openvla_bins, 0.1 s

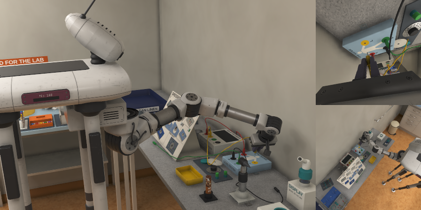R 467 209 1715, -9 54 83, -99 7 -15, 11. Base. Camera 836, -3 -96 -29

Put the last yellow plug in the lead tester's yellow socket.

128 133 129 128 128 128 0 128 128 128
